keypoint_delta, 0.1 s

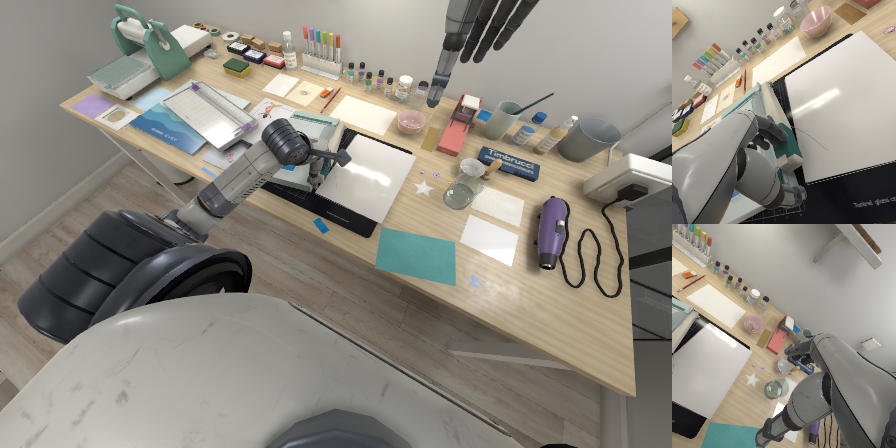R 147 170 312, 0 100 0, 48 0 88, 96, tips 15 -12 123, 21 106 124, 4 106 125, -13 107 122, -28 104 102. L -44 477 398, 1 100 0, -29 0 -96, 66, tips 15 -8 125, 21 -88 126, 4 -89 125, -12 -89 122, -27 -90 109. Camera 1318, 0 89 46, 100 0 0

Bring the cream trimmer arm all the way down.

R500500500 L501502499498501496501500505t500503500i500499500r500500500l500499500
